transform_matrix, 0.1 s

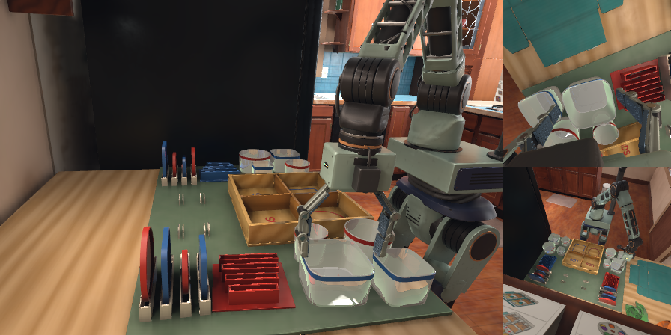R 461 342 103, 1 -1 -100, 99 -11 1, 122. Base. Camera 718 786 408, -20 -93 -32, -98 19 4
matrix: 0.110 0.994 0.012 0.461 0.994 -0.109 -0.011 0.342 -0.009 0.013 -1.000 0.103; gripper: 0.122
base: 0.000 0.000 0.000

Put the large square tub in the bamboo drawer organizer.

matrix: 0.111 0.994 0.017 0.461 0.994 -0.111 -0.005 0.342 -0.003 0.018 -1.000 0.100
